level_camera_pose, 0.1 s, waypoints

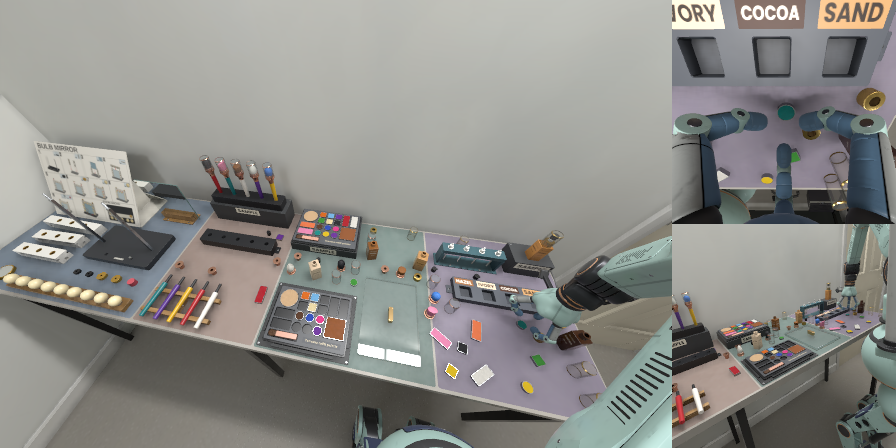R 556 670 217, -1 100 0, 75 0 -66, 38, tips 0 -28 133, 23 13 133, -23 13 133. Base. Camera 713, 0 75 66, 100 0 0
R639668304499600500575500434038t500500500i500500500m500500500 B500500500

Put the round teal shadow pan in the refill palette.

R640669305500600500575500434035t500496503i496498499m503498499 B501500500
